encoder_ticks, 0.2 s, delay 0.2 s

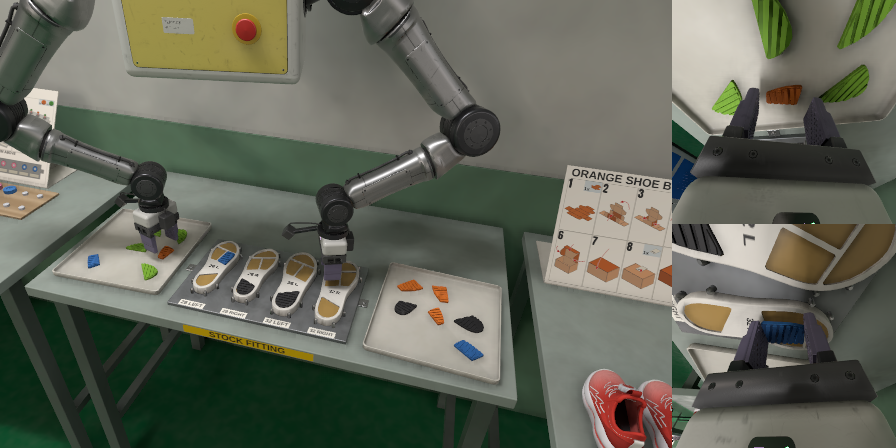R joints 2 49 -104 114 -9 -66 5, -29 -221 65, 0 0 -100, 99 14 0, 46. L joints -4 47 -79 111 5 -63 140, 76 215 45, 0 0 -100, 86 -51 0, 57. Torso joints 629. Base. Camera -895 -210 767, 83 -2 -55, 1 -100 5
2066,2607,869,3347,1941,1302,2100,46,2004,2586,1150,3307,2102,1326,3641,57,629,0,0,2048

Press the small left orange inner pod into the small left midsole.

2065,2588,872,3299,1944,1330,2098,36,2000,2562,1155,3249,2100,1361,3639,57,629,0,0,2048
